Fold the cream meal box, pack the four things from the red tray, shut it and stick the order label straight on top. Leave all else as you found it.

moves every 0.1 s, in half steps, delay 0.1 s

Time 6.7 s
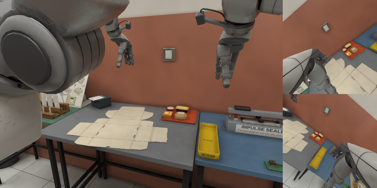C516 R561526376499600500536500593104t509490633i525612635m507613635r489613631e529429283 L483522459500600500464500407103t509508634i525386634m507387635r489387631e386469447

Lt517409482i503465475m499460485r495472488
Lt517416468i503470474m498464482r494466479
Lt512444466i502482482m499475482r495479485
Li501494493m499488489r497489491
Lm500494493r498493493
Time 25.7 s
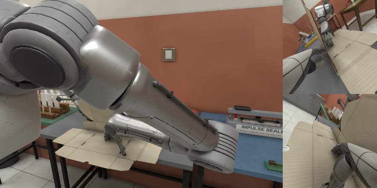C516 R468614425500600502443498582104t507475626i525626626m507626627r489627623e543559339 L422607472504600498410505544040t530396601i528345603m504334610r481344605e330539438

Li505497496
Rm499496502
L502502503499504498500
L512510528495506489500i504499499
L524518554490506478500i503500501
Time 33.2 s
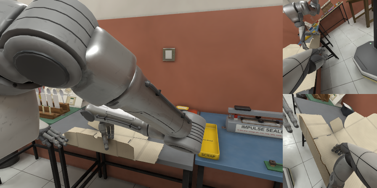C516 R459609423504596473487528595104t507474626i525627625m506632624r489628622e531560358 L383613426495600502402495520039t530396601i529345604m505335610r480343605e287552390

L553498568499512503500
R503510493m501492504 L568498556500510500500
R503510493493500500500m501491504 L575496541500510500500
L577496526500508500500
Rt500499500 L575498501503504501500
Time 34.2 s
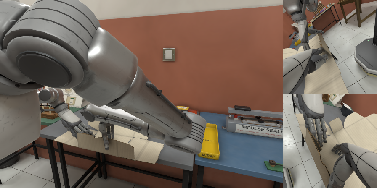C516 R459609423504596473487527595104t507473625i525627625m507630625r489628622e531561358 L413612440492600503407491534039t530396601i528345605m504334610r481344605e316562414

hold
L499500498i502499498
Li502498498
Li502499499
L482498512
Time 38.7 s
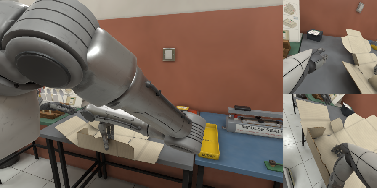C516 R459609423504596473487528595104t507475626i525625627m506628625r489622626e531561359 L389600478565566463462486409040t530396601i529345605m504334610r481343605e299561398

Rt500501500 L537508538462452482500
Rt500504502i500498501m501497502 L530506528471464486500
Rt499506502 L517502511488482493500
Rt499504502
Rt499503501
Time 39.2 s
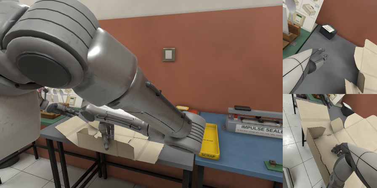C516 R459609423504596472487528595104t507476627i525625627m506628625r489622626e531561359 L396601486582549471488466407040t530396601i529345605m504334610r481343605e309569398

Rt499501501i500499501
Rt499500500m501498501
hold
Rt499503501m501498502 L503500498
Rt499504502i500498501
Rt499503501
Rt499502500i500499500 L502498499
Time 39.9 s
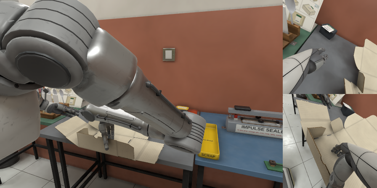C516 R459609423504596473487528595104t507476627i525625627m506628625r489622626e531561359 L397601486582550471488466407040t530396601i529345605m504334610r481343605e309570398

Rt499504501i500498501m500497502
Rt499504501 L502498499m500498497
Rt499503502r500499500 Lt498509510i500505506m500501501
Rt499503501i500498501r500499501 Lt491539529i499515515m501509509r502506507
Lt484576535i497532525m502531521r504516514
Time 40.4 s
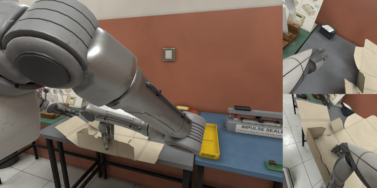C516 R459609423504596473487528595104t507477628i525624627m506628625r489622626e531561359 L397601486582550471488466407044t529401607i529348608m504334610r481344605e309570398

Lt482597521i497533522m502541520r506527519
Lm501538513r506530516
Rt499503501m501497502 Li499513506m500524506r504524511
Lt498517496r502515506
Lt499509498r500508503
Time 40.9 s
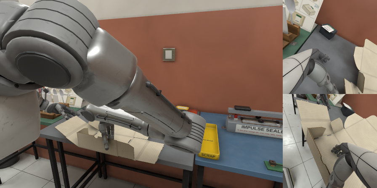C516 R459609423504596473487528595104t507479628i525624628m506628625r489621627e531561359 L397601486582550471488466407101t510503635i525386634m506385635r488381629e309570398

Rt499501501r500499500 L509500499502500499500m500501500r500504501
Rt499500500i500499500 L540510500517508489500
Rt499499499 L577518500529514478500
Ri500499500m501498502 L593512496514516481500
Rt500499500i500501500 L593500491492516491500
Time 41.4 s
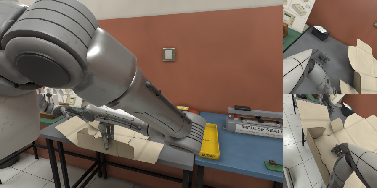C516 R459609423504596473487528595104t507477627i525624627m506628625r489620627e531561359 L408603486585545471478479405103t509510633i525387635m506387635r489387631e315574398

Rt500499500 L583488488471518500500
L577480485460518505500
L578480480456518503500
L582488475458520494500
Rt500499499 L588496470462526482500
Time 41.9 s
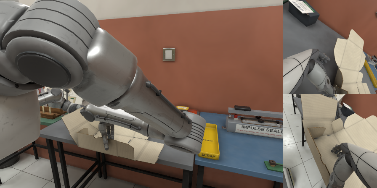C516 R459609423504596473487528595104t507476627i525624628m506628625r489620627e531561359 L430600481578529445462452421103t509511633i525387635m506387635r489387631e329571412

L585500470468528471500
L555500478481518479500t500497501
hold
L501498497
Lt501496501
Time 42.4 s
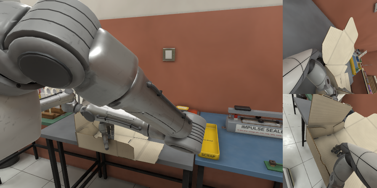C516 R459609423504596473487527595104t507475626i525624628m506628625r489620627e531561359 L444599475570505429442446439103t509512633i525387635m506387635r489387631e347570420

hold
L501500497500500500500t501496501i500504501m500502500r500502500
L499498491501500497500t501494501i500507501m500505500r500505500
L499494484501502494500t501492501r500505500
L498492482503502493500t501493501i500499500m500505500r500505500
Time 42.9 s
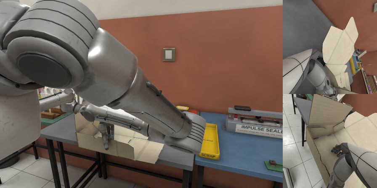C516 R459609423504596473487527595104t507475626i525624627m506628625r489620627e531561358 L443599474570504429442446439099t509507633i525393636m506390635r489391631e346571419

L499492481503502493500t501495500m500505500r500505500
L498492479503502493500m500505500
L498492479503504493500t500489501i500508501m500502500r500503500
L497492481502504492500t500477501i499515502m500504500
L497490478500502493500t501473500i499517502m500506500
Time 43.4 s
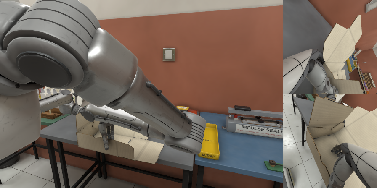C516 R459609423504596473487527595104t507475626i525624627m506628625r489620627e531561358 L443596469568502427436452440085t511497634i525394636m506396635r489397631e344573416

L496490476501502494500t500484500i499509501m500503500
L496490476503502493500t499491499i500507499m500505500r500503500
L498490475503502493500t498502499i500501499m500502500r500507500
L499488474500502493500t497509500i500499499m500501500r500507500
L504488473500500493500t497508500
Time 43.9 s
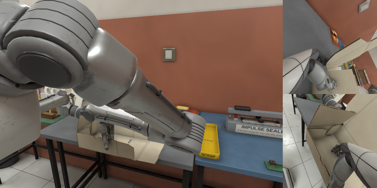C516 R459609423504596473487527595104t507475626i525624627m506628625r489620627e531561358 L440594464566498425432457441062t513483634i524405636m506402635r489401631e342575413

L508490473500498493500t499500499i500503499m500505500r500501500
L515496476498496494500t500498499
L524500479497494495500t500499500i500502500m500504500
L526508481499494496500m500501500
L521514481504494495500t500499500
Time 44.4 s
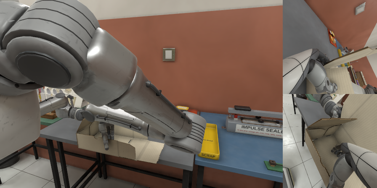C516 R459609423504596473487528595104t507475626i525624627m506625626r489620627e531561358 L443593460568494427432460439067t512490634i524407636m506404635r489401631e341579408

L514520486507500496500t500499500i500499500
L508524490508504497500
L503528493509506499500
L498526494511508502500t500501500m500502500
L497518495
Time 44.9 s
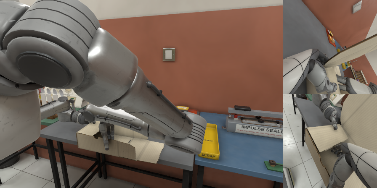C516 R459609423504596473486528595104t507475626i525625627m506626626r489620627e531561358 L446597458567497425429467438067t512488634i524406636m507404635r489401631e344580406

hold
hold
R506460494m500501501
R512414492493498500500t500498500i500503498m500503499r500505497e523454528
R519400497497480499500t499492496i500508494m500507495r500508494
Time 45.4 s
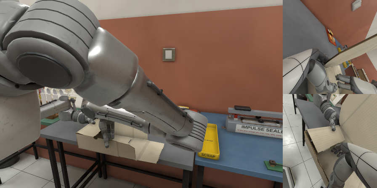C516 R460603422504596471486529595104t507475626i525625627m507627627r489620627e532559359 L446598458566500424429466438068t512489634i524406636m507404635r489401631e345580407

R525414498501462502500t499492493i500510491m500509492r500511492
R529448500502446503500t500494493i500508493r500507494
R531478503503434505500r500508493
R532492505503430505500r500506495
R534494504506430506500
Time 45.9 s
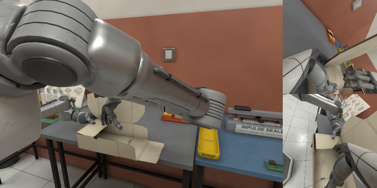C516 R468588422514597478445526579104t506466618i525636618m506636619r489634616e543544361 L446598458566500425429466438068t512489634i524406636m507404635r489401631e344580407

R534494504506430506500
R531494503506436506500
R519496504502462503500
R507496503501488502500
hold
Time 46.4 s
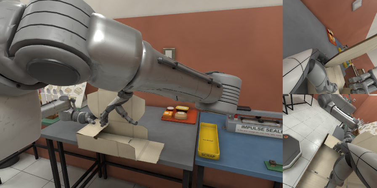C516 R475588424518598491412520543104t506466618i525636618m506636619r489637614e551533358 L446598458566500425429466438068t512489634i524406636m507404635r489401631e344580407

hold
hold
Rt501512507i501503498m500502500
Rt507554519i502509495m500508501r499504499
Rt515597510i503515490m499517499r497509498
Rt521616480m498522495r494516493
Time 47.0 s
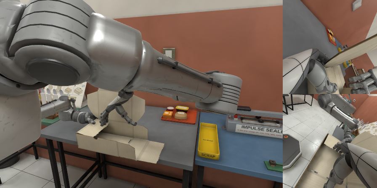C516 R475587424518598491412520543104t508483628i526640616m507640619r489638614e551532358 L446598458566500425429466438068t512489634i524406636m507404635r489401631e344580407

Rt516583469m498517493r494514492
Ri501504496
Ri501504497m500503498r498503498
Rt502508492i501503497m500503498
R497504499m500502498
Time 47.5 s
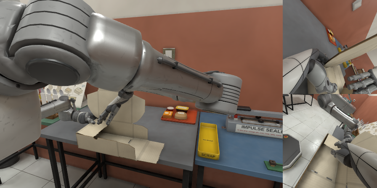C516 R475587424518598491412520543044t529599607i529654605m505663612r481656605e551532358 L446598458566500425429466438068t512489634i524406636m507404635r489401631e344580407

R491524501
R485546503
R482554505i500499500
R480554506
R474550508i500504495
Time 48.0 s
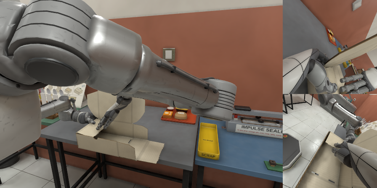C516 R472596424518598491412520543038t530604602i529651609m505665610r481656606e548538359 L446598458566500425429466438068t512489634i524406636m507404635r489401631e344580407

R469546508499500498500
R467540505498502494500m500501500
R471532503497506492500
R481526501i500499500
R491522501m501497503
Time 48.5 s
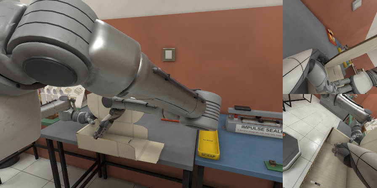C516 R465608426520597489414523545039t530604601i528653608m504666610r481656606e541546362 L446598457565500424429466438068t512489634i524406636m507404635r489401631e344580407

R497522499i501503496m501496504
R497520499m501498502
Rm501501498
Rm500502497
R497506499m500503496
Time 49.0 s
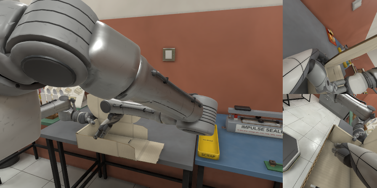C516 R464612426519598490414522546037t530604601i529651609m505663613r481656606e539549361 L446598457565500424429466438068t512490634i524406636m507404635r489402631e344579407

hold
Rm500503496 L495510496501498497500
L496492498493494500500t499503500i500497499m500499500r500499500
L488476503486490504500t499509500i501493499m500495500r500496500
Rm500503497 L449474524495490511500t498512500i500491500m500492500r500495500
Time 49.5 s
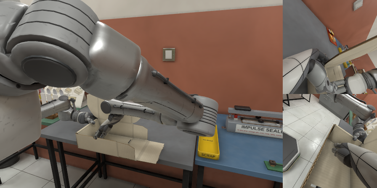C516 R464613426519598490414522546038t530605601i529652609m505665609r481656606e539549361 L446597458567499426431463438069t512490634i524405636m507404635r489401631e343580407

Rm499500501 L409484544507490517500i500493500m500493500r500495500
L388492548519494521500
Ri500499500m500500501 L383492541533498524500
Ri500503496m500498502 L389486528547508527500
Ri500504495m500498503 L405484513554516527500
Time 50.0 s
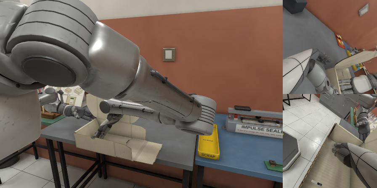C516 R464613426520597489414523545039t530605601i529651609m504669607r481656606e539549362 L422594468571519432442460429090t510502634i525396635m507396635r489395631e325573408

Ri500505493 L436486494558526522500
Ri500504495m500497504 L464490478559534516500
Rm500496505 L481492467557540513500
Ri500499500 L488496460554542510500
Rm501496505 L490498456553542508500
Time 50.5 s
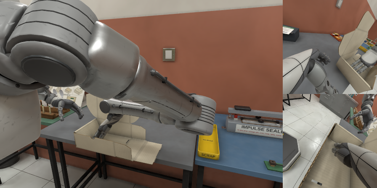C516 R464612427520597489414523545040t530605601i528653608m504668607r481656606e539549362 L405593466546566441429487430090t510502634i525396635m507396635r489395631e311564408

Ri501503496m501495505 L490500456555540507500
L492504462553540501500
Ri501505493 L497512471552542492500
L501516483551540483500
Ri500503496m500496504 L503522491549540477500
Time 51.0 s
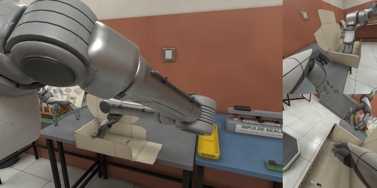C516 R464612427520597489414523545039t530605601i529652609m505667609r481656606e539549362 L402596458527591470408515463090t510502634i525396635m507396635r489395631e305563402

Ri500499500m500496505 L501526494550542474500
Ri500503496 L498526494546538475500
Rm500495505 L499516496528522484500
L501504497511508495500
Rm500495505
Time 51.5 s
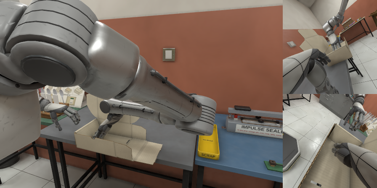C516 R464612427520597490414522545038t530605601i528651609m505666609r481656606e539549362 L402602457540591497409541506090t510502634i525396635m507396635r489395631e305568396

Ri500499500m500496505
Ri500503496 Li500499500
Rm500495506 Lt502488503i501491498m500496500r500499500
Ri501505494 Lt506460503i502477492m499482499r499491499
Lt512429492i503465483m499459490r497478496
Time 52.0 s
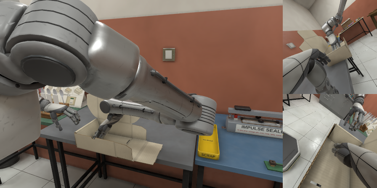C516 R464612427520598490414522545038t530605601i528651609m505666610r481656606e539549362 L402602457540591497409540507090t510500634i525393635m507395635r489395631e305568396

Lt517412470i503462474m498450480r495462485
Ri500499500 Lt514432465i502474479m498462478r494466482
Lm499483487
Ri500503496 Li500495495m500493493r498489491
Lt501496495r499492492
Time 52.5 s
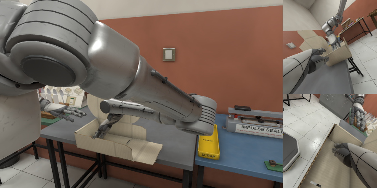C516 R464612427520598490414522546037t530605601i528649611m504666610r481656606e539549362 L402602457540591497409540507041t529400606i529347607m505338614r482352614e305568396

Rm501496505 L508504497499502498500i500499499
L547524488498506487500t500499499i500499498m500499499r500500499
R501502497 L585544477498510475500r500501500
R495494496498504497500m501497504 L586546474497510478500i501500500r499497495
R486486497498508497500m500497503 L563536480499506488500i500501501r499495494
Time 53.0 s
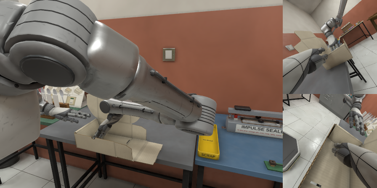C516 R464612427520598490414522546038t530605601i528651609m505665611r481656606e539549362 L412607455549587494414549510040t530396601i529344604m505335610r482349611e312573395

R477486501m500495505 L534520487
R471490507m500499500 L512504492
R469496508m501504494 L504500495500500500500
R469500508m501509490 L507500496500500500500r500501500
R466502510i501505493m501511487 L508502494r500497496
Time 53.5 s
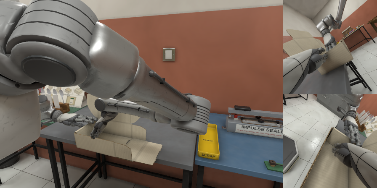C516 R459609428520597489416523549031t530605601i528650611m504653624r481656606e536550365 L421612452554584492417555512039t530395601i529345605m505334610r481346609e319578395

R464500512i501507491m502513485r500501498 L510502493
R474500508i501508490m502513484 L510502493
Ri501508490m502512484r500502497
Ri501508488m502514481r500502498
Ri502509487m502517478
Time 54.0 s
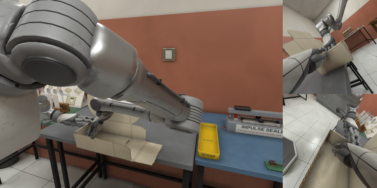C516 R454610430520597488416523549032t530605601i528649612m504655622r481655607e532551368 L421612452556583492418556511040t530396602i529345605m505334610r481347610e319578395

Ri502509487m502516481
Ri501507490m502517480r501503497 Lt500499498
Rm502517480 L509504492
R488496501i502508490m502518480 L509514492
R491494501i502509490m502519479 L509522492t501498497
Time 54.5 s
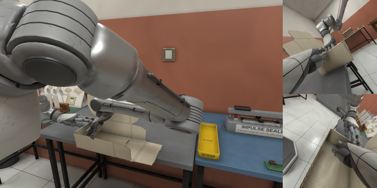C516 R454610429521597488417524550033t530605601i528651606m505657616r481656605e532551368 L421612452556582491418557511040t530397602i529345605m505334610r481347610e319578395

R493494500i502508492m502519478 L509528492
R493494500i501508491m502517480r500499501 L507532493t500500501r499498497
R493492500i501506494m501516480 L506536491t500501502r499500499
R493492500r499499501 L506536491t499503505r499504504
R492492503m502515481 L506532491t498505508r498505504
